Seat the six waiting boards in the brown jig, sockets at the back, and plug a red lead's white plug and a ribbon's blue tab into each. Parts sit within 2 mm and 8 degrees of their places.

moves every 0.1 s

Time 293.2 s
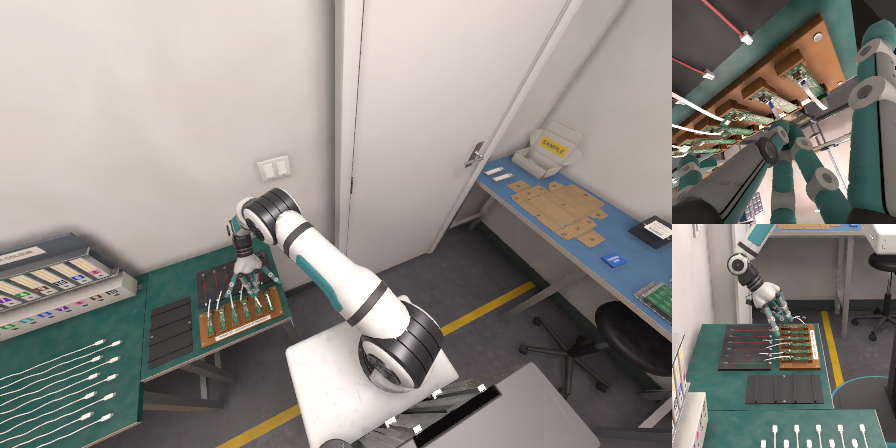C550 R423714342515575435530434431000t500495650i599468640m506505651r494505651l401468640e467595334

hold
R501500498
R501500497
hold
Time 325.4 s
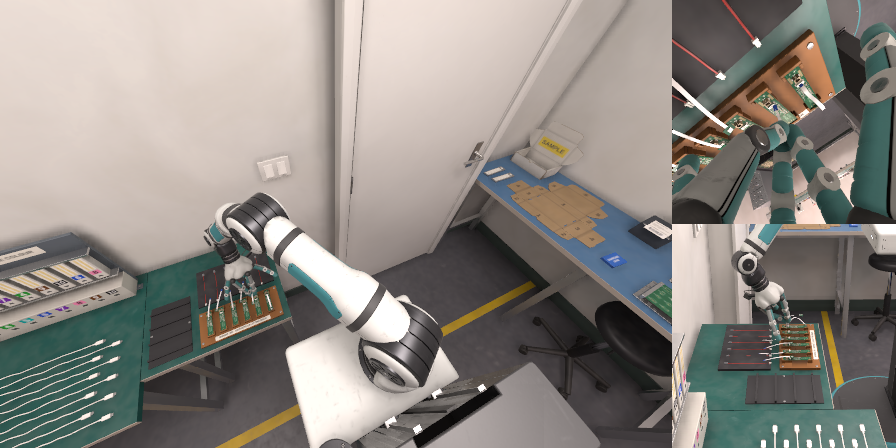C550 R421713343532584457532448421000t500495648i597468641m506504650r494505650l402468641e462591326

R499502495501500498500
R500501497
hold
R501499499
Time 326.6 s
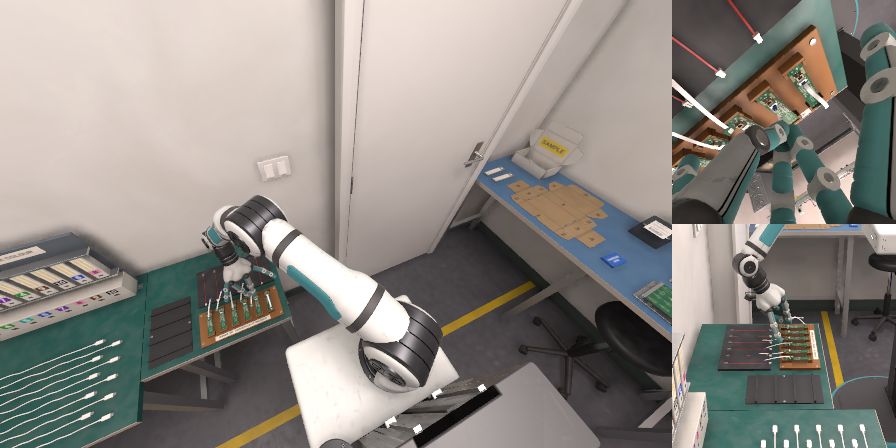C550 R420714342534584458531448421000t500495648i597468641m506504650r494505650l402468641e462593326

R501500499
R501500498
R502500497
R502500498
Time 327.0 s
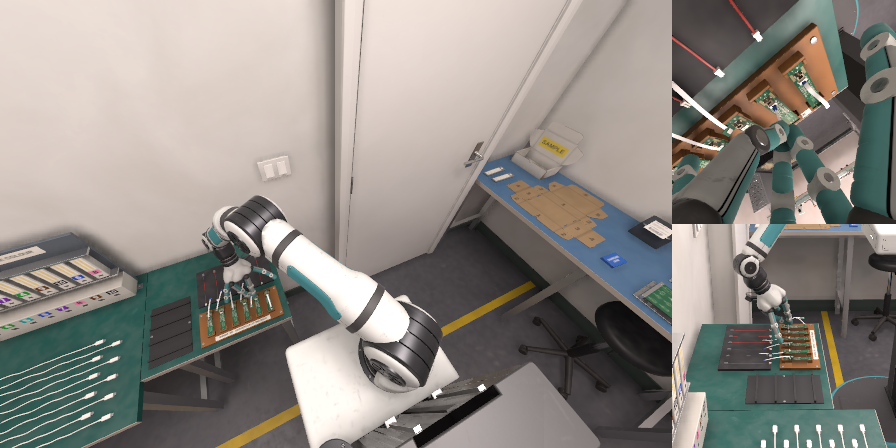C550 R420715341534584458531448421000t500495648i597468641m506504650r494505650l402468641e461593325

R501500498
R501500498
R502500498
R501500498
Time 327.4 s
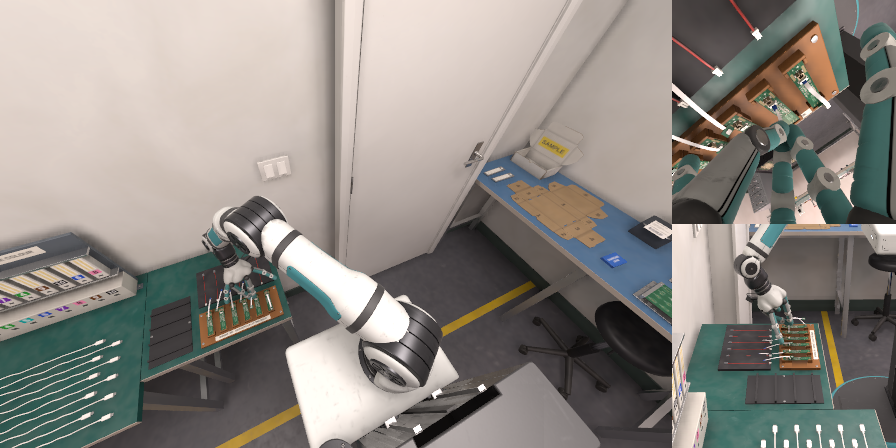C550 R420715340534584458531448421000t500495648i597468641m506504650r494505650l402468641e461593325

hold
R501500501499500501500
R502500502498500502500
R503499502498500503500
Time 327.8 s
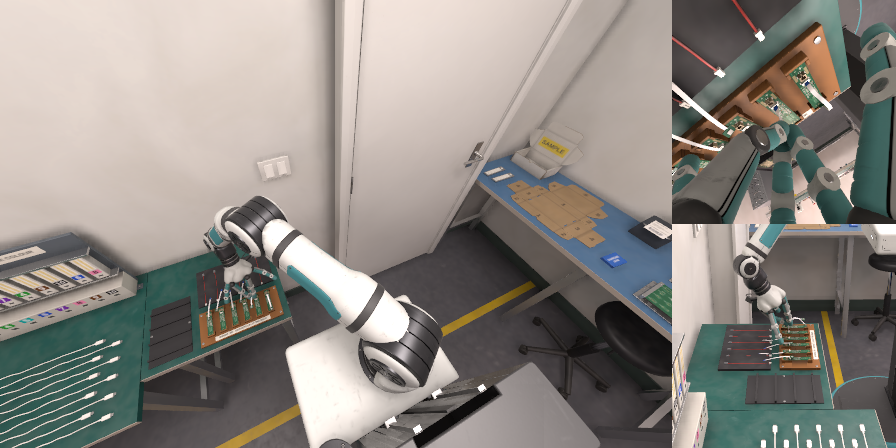C550 R420716341532584456532447422000t500495648i597468641m506504650r494505650l402468641e462593326

R503499502498500503500
hold
hold
hold
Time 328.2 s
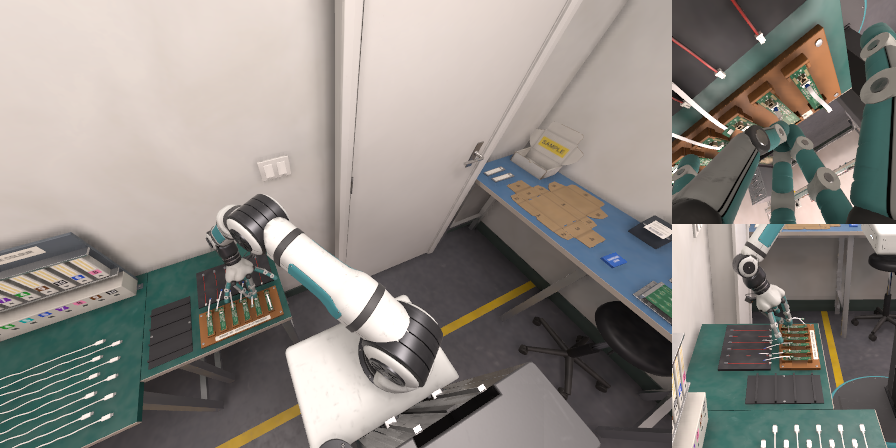C550 R420716341530584455533446422000t500495648i597468641m506504650r494505650l402468641e462593327

hold
hold
hold
hold
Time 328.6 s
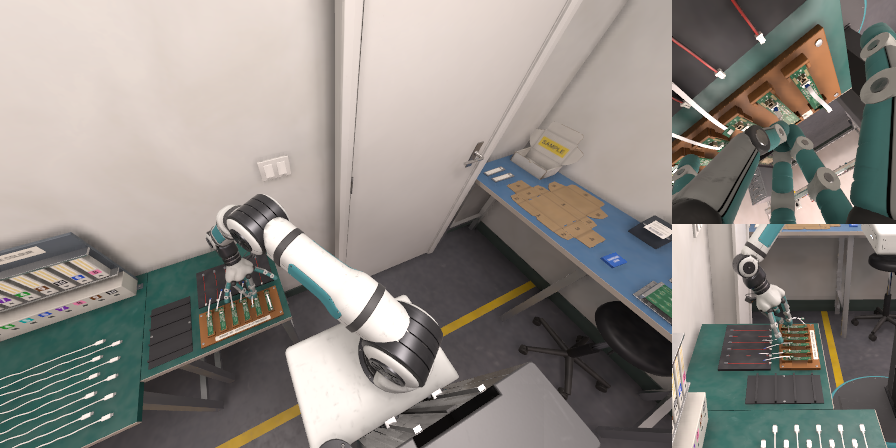C550 R421716341531584455533446422000t500495648i597468641m506504650r494505650l402468641e462593327

R502500498
R503501496
R503501495
R503500496
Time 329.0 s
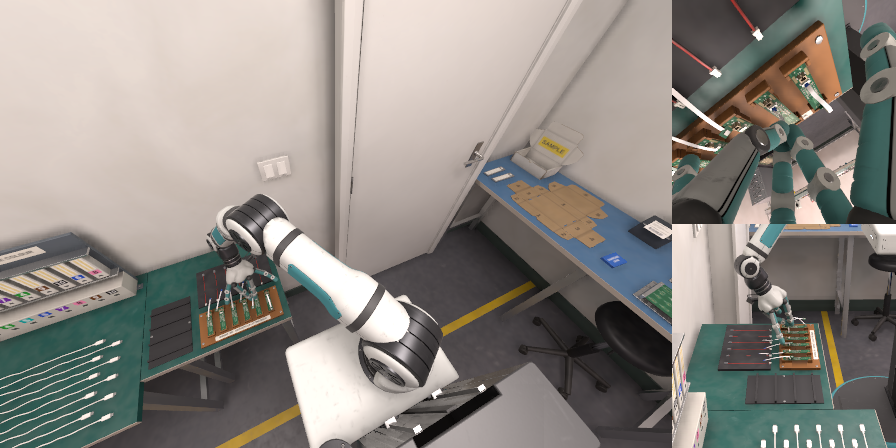C550 R421716340531584455533446422000t500495648i597468641m506505650r494505650l402468641e462592326

R503501496
R503502496500501501500
R502502497501501503500
R502502499502501504500
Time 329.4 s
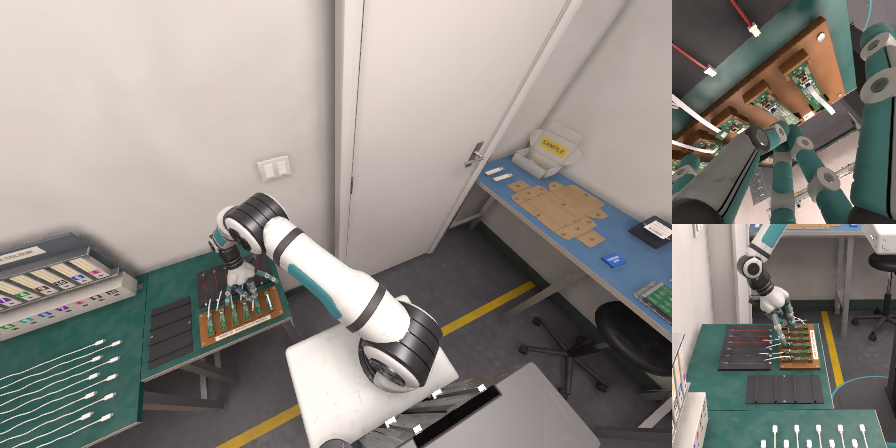C550 R422718339528585456534448422000t500495648i597468641m506505650r494505650l402468641e462591326

R502503500502501504500
R503504500503501505500
R502503501504502506500
R502501502504502506500
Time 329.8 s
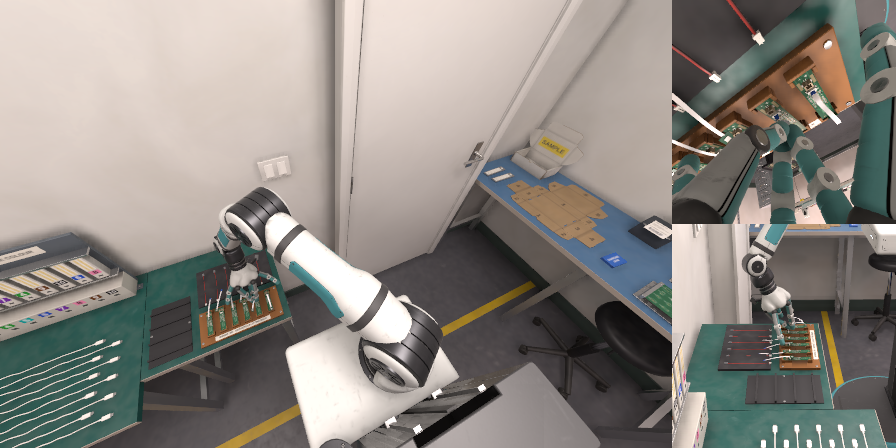C550 R422720339520589459536455418000t500495648i597468641m506505650r494505650l402468641e464587326

R502501501502502504500
hold
R501499500
hold
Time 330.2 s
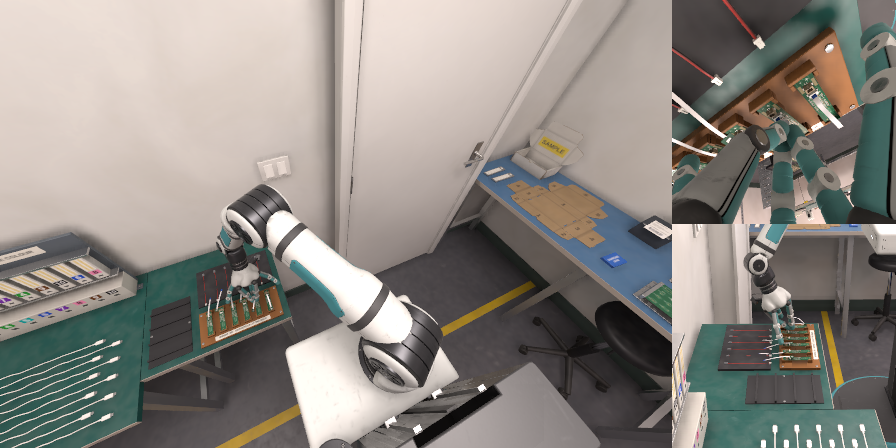C550 R422720340517590460536456417000t500495648i597468641m506505651r494505651l402468641e465586326

hold
hold
hold
hold
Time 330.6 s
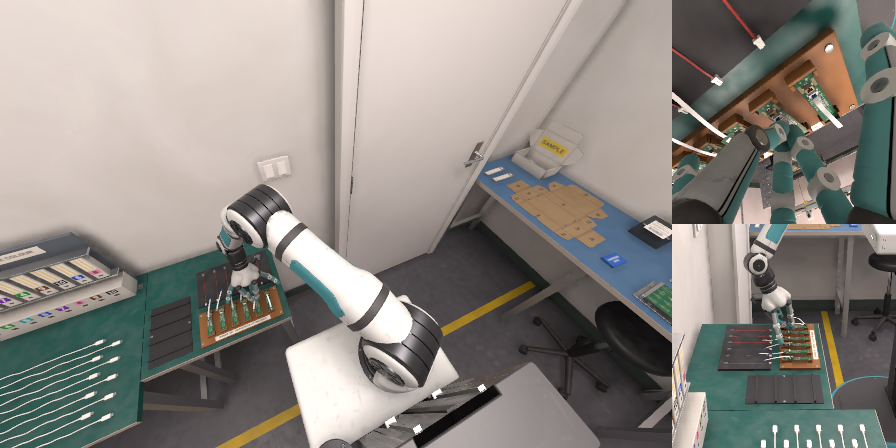C550 R422720340518590460536456417000t500495648i597468641m506505651r494505651l402468641e465586326

R501501499
R501502499
R501503500
R501503500
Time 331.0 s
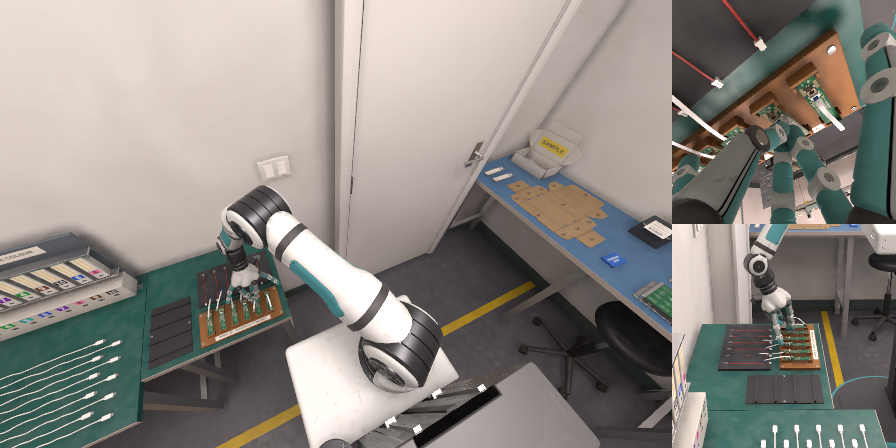C550 R422721340518590460536456417000t500496648i597468641m506505651r494505651l402468641e464587326

R502504500
R502504499
R502504499
hold
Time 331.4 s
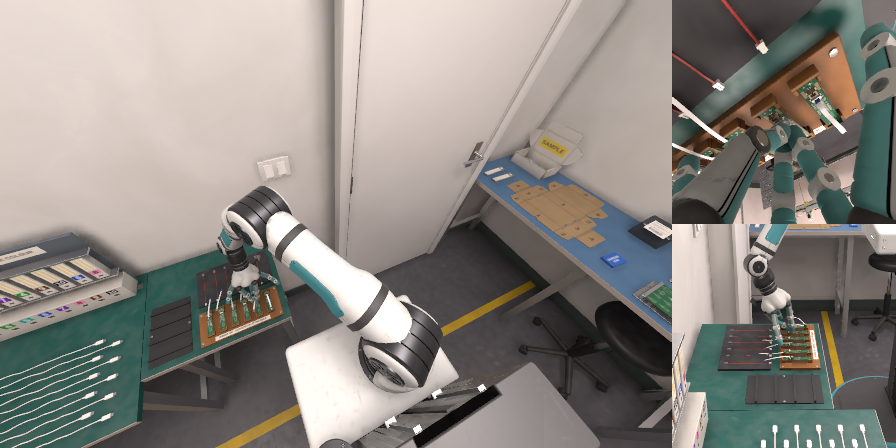C550 R421722340517590460536456417000t500497647i597468641m506506651r494506651l402468641e464587327

hold
hold
hold
hold
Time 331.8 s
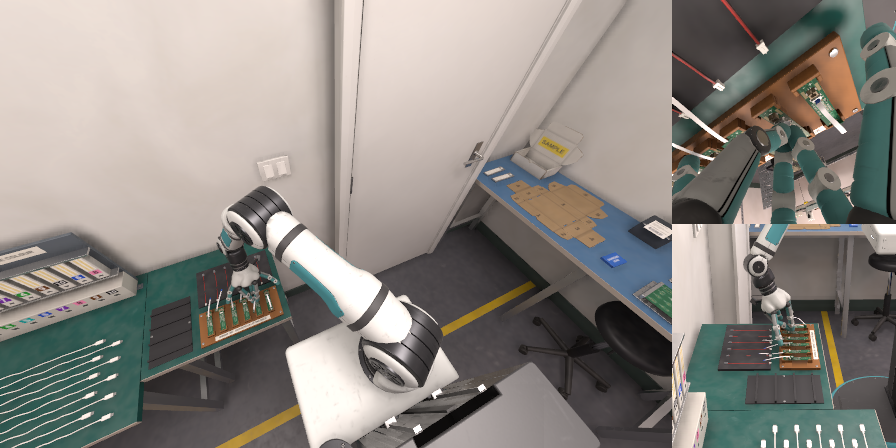C550 R421722340517590460536456417000t500498647i597468641m506507651r494507651l402468641e464587327

R501505499
R500507499
hold
R503505497
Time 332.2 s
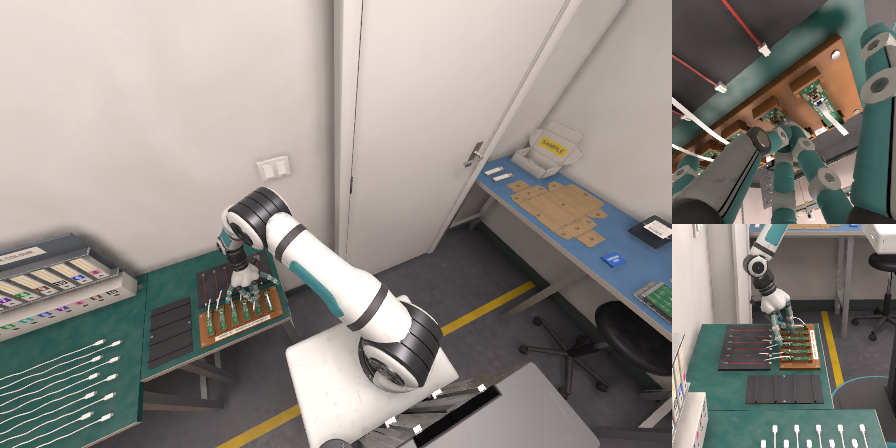C550 R421722341517590460536456417000t500499646i597468641m506507651r494508651l402468640e463588327

R504505497
R505505497
R504505497
R502505498
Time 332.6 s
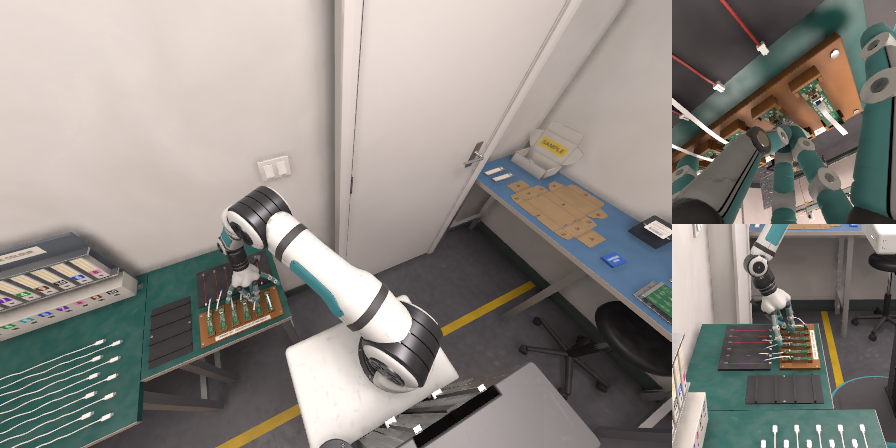C550 R421722340517590460536456417000t500499646i597468641m506507651r494507651l401468640e464587327

R502505498
hold
hold
R502501498
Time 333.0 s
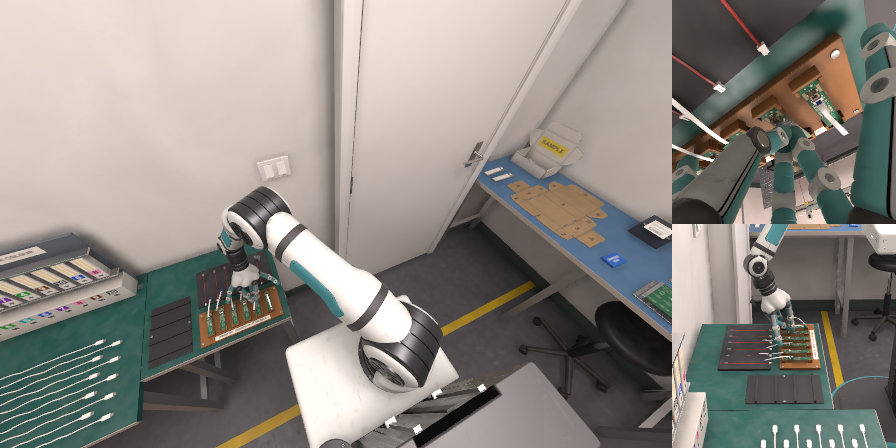C550 R421722340517590460536456417000t500499646i597468641m506507651r494507651l401468640e464588327

R503498498
R503495498500499500500
R502493497m492491495
R503493495
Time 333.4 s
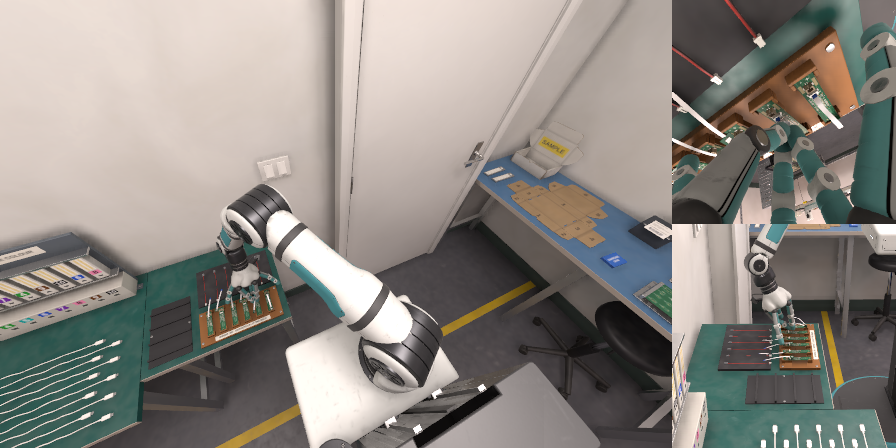C550 R422720339517590460536456418000t500496647i597468641m506506651r494506651l402468641e465586326

R505496493501500500500
R504498494503500501500t500501498i504499497m495496497r505495497l496499498
R503497496505500502500t500492500i511497493m501503498r499503498l490497493
R502497497506500503500t500486500i514495489m505509497r495509497l489497492
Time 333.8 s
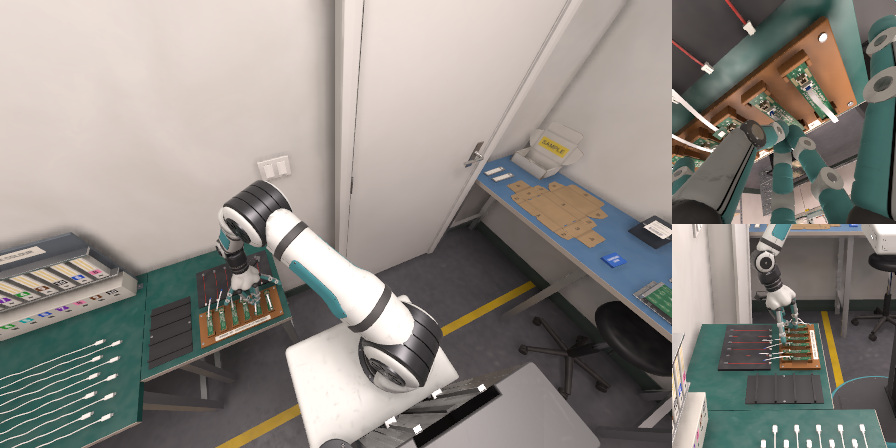C550 R423719337516592465537462415001t500492647i605466636m506506650r494506650l396466637e465581324

R502497497506500503500t500496500i511496491m499501496r501501496
Ri504499496m499501497r502501497l493498494
Rt500501500i504499496m500502499r500502499
Rt500495499m503505499r497505499
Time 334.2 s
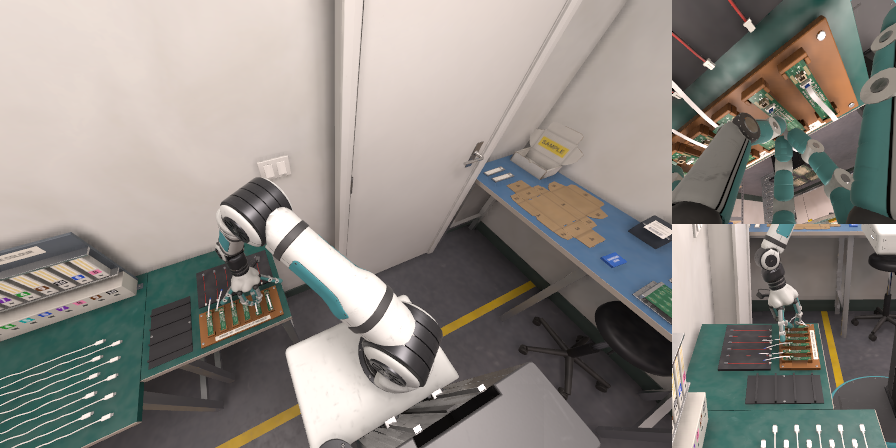C550 R423719337514594469538466414007t500488647i609464632m507509647r493509647l388464630e466578322

Rt500491500m505508500r495508500
Rt500489500m506509500r494509500
hold
hold
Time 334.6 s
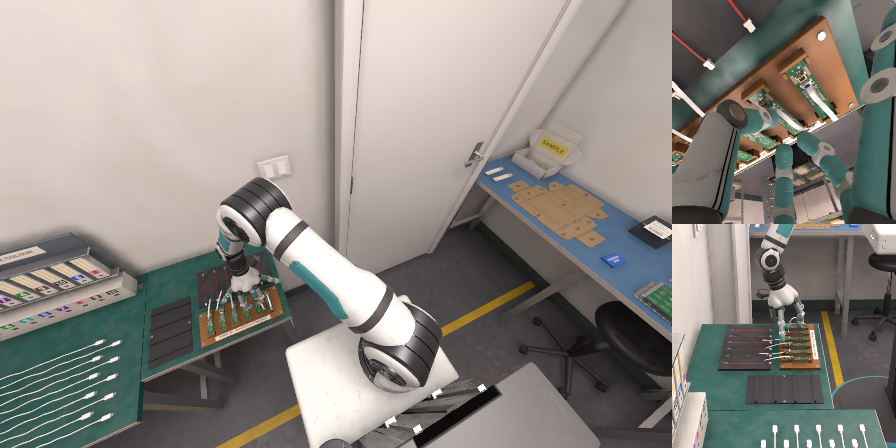C550 R423719337514594469538466414029t500478646i609464632m513518646r487518646l387464629e466578322

Rt500498500
hold
R501499499t500498500
R502498498503500501500
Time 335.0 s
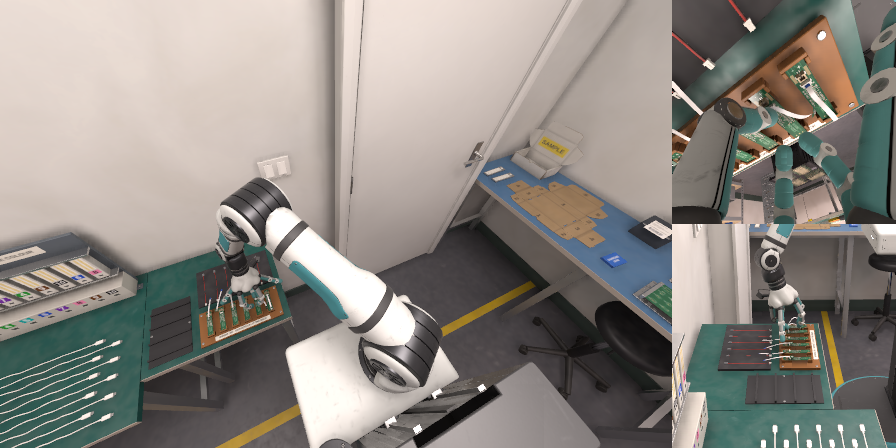C550 R423719337514594469538466414031t500476646i609464632m514519646r486519646l387464629e466578322

R502496498506500503500
R502495497506500503500t500499501
R502495497506500503500
R502492498506500503500t500501500
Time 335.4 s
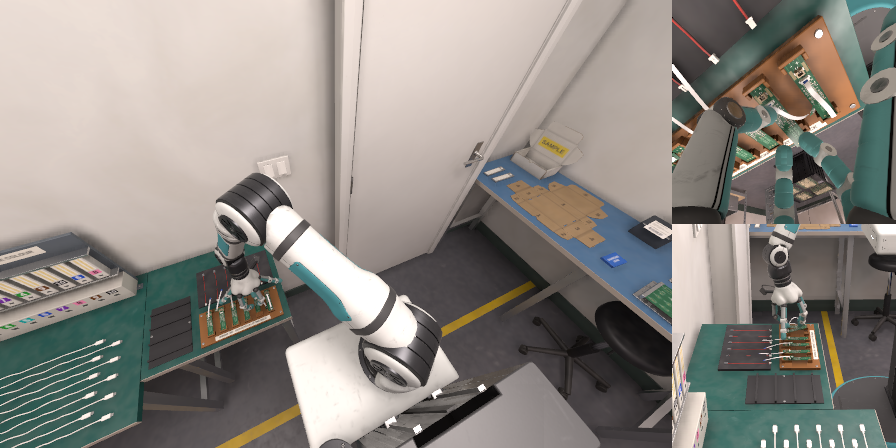C550 R423717336509597478539476411032t500475647i609464632m514519646r486519646l387464629e467573319

R502487499506500503500
R501485499506501503500
R497486502508502503500t500502500m499499500r501499500
R484493512514506504500t500505500m497496500r503496500
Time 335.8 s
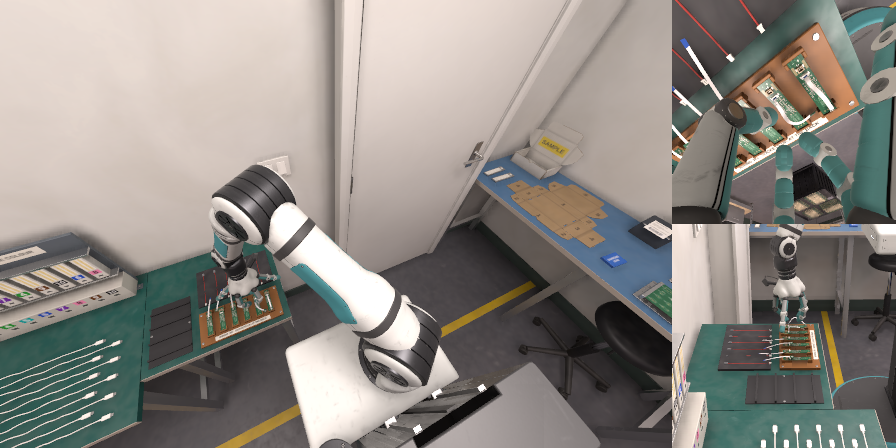C550 R421712338504599490537490408030t500477647i609464632m513519646r487519646l387464629e470566315

R471500520519510506500
R468504522519511506500t500501500m500499500r500499500
R469505521518510506500t500504498i502499498m498497498r502497498l502500501
R476509517515508505500t500502500i503499497m499499500r501499500l500500499
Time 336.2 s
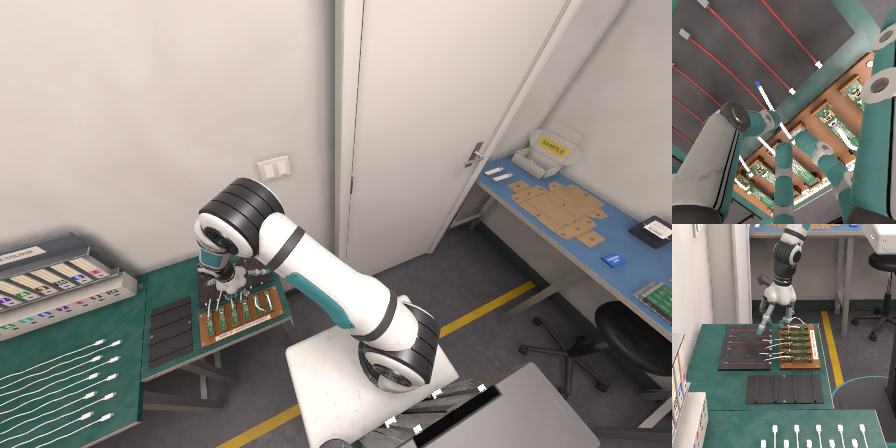C550 R409713347497599515524515404023t500481646i609464632m512516646r488516646l388464630e465569311

R486515510509505503500t500502499m499498499r501498499l500500499
R495514504505502501500t500502499i500500499m498498499r502498499l504501503
R499506501t500503499i498501502l503501503
Ri498501502l503501503
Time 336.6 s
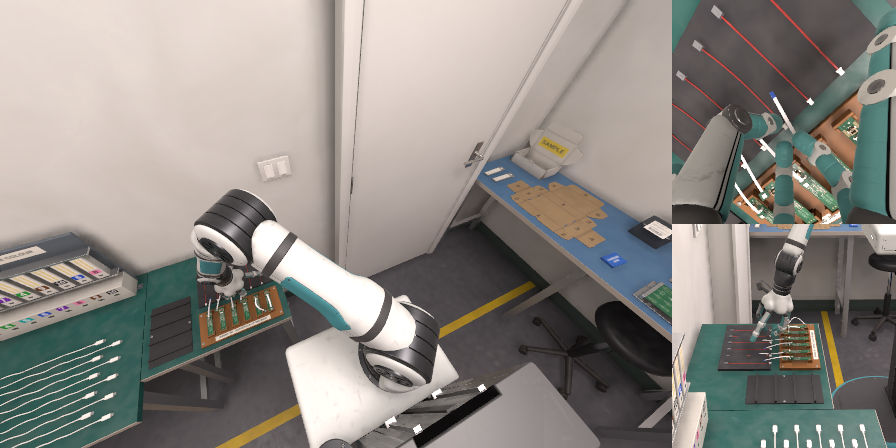C550 R405719350496597524519524405017t500484645i607465635m510513645r490513645l391464632e462574310

Ri498501501r501499500l504501504
Rt500497502i507498494m501501502r499501502l496499497
R501502499i506498495
R502508499i506498494
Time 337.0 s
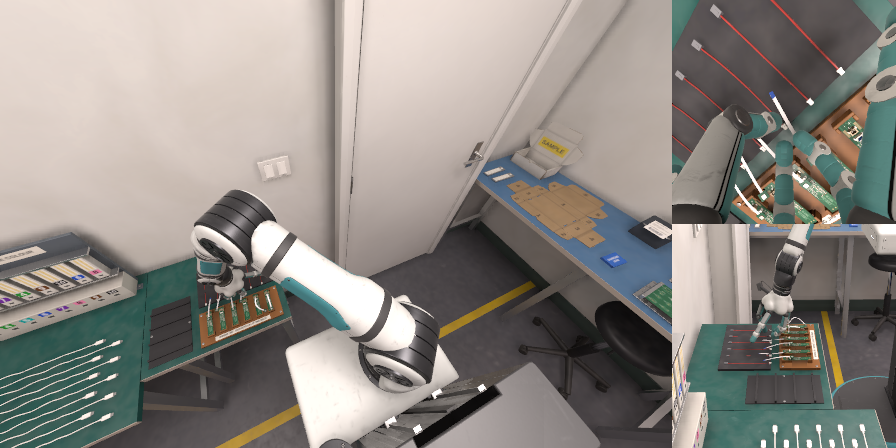C550 R405719350495597524519525405019t500482647i611464631m510514647r490514647l389464630e461575310

R502512498
R502512498
R501510499
R501509500
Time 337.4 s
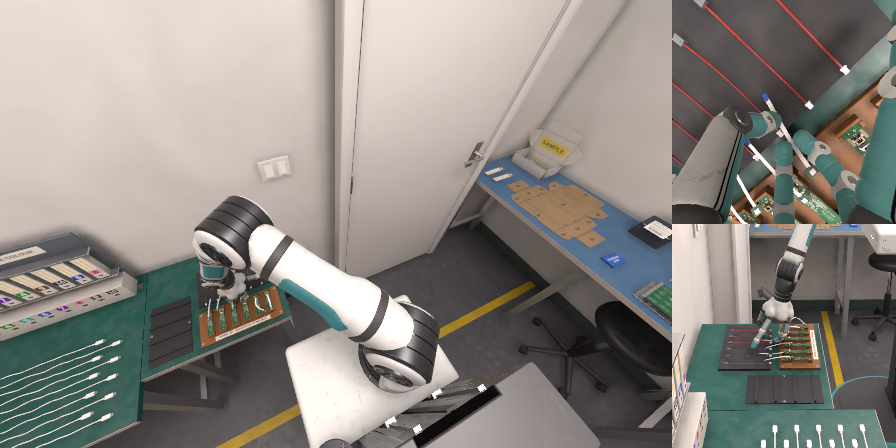C550 R405725350496597524519524405019t500482647i612464629m510514647r490514647l388464630e459579311

R501506500
hold
Rm501504501
Rt500503500m499501501r502498500
Rt500502499r501498499
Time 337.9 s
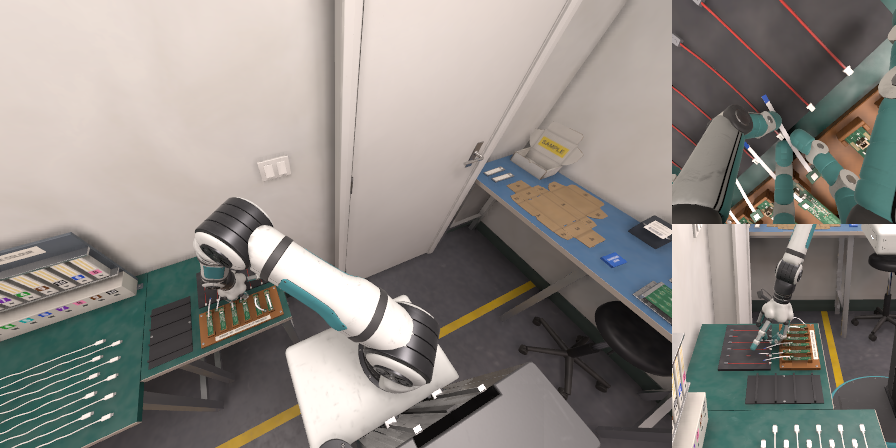C550 R405726350496597524519524405016t500483647i613464629m509511645r490514647l388464630e459580311

Rt500505498i498500502m498499500r503496498l502501502
Rt500505498i497501503m498499499r503496498l505501504
R501499499500500501500i495501504l506502505
R501496499i494502505l506502505
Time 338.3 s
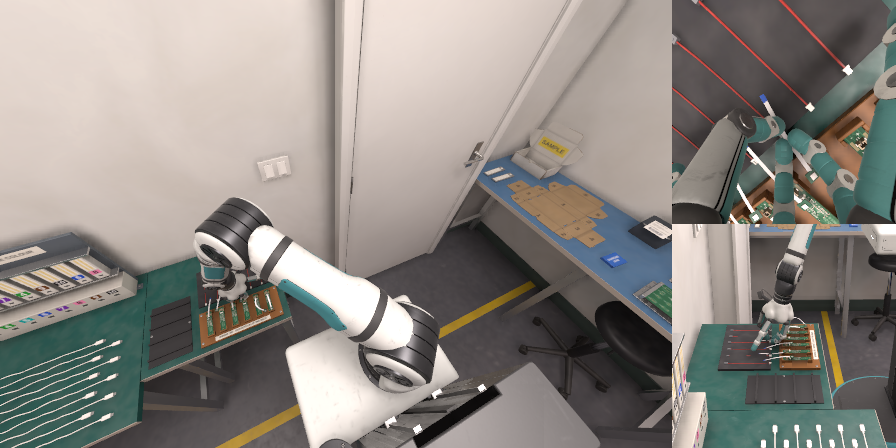C550 R405726350495597524519524405008t500488645i610464631m507508645r493510645l392465633e459580311

R501492500t500499500i495502504l506502505
R501490500t500499500i496501503
R501490500i496501503l502501502
R501493499l500500499
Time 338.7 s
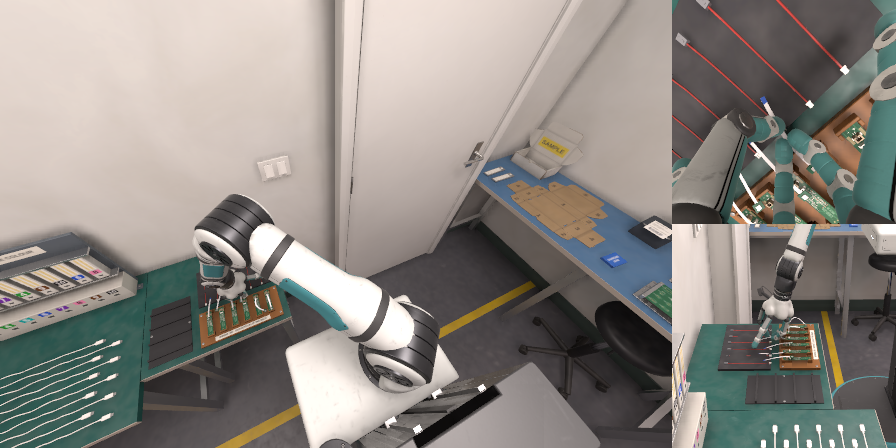C550 R405723350495597524519524405008t500488645i604466636m507509645r493510645l397467638e460577311

R501496499t500500502i508498493m499501502r500499501l490497491
Rt500501502m499500502r501498501l491497492
Rt500503501m498499501r502497501
Rt500505500m497497500r503496500
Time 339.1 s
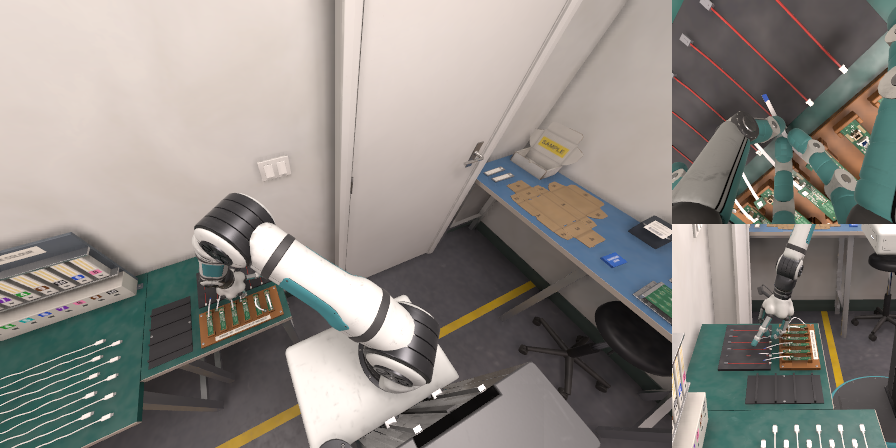C550 R405722350495597524519524405007t500489647i611464630m507509647r493509647l391465633e460577311

Rt500505500i502499499m497496500r504495500
Rt500505500m496495502r505494502
Rt500505500m495495501r505494500
R502497499t500506500m494494499r506494498
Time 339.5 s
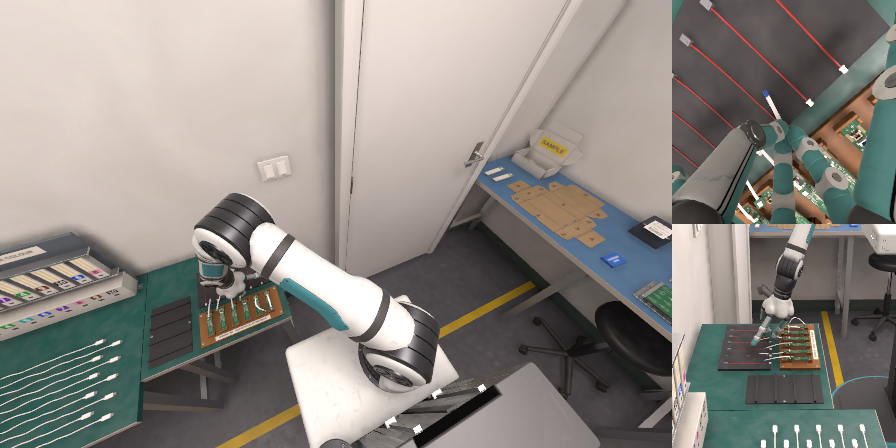C550 R405722350495597524519524405000t500493647i614463628m506506650r494507651l389464631e460577311

R502495498t500507500m494494497r506493496
R501494498t500507497i498501501l499499499
R501495499t500508494i496501504m492493495r507493495l502500501
R502494499t500508494i494502505l504501503
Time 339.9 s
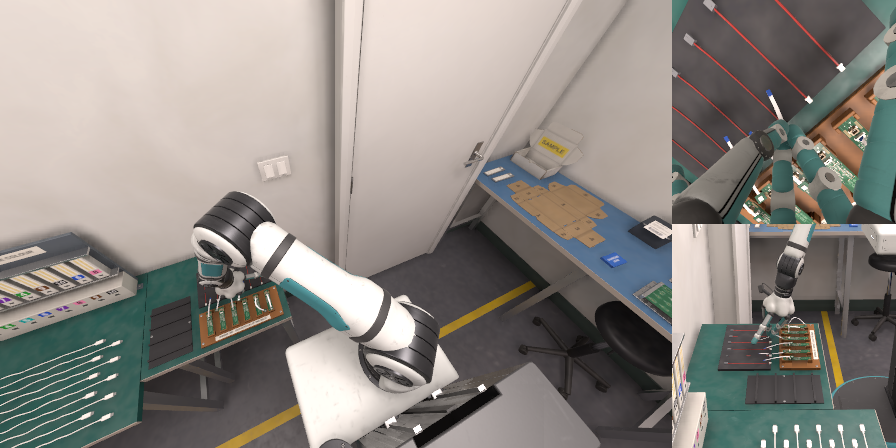C550 R405721349495597524519524405000t500495649i611464630m506504650r495504650l389464631e461575310

R502493500i494502505l504502504
R501493500l506502505
R501494500i499500501l506502505
R501495499l504501503
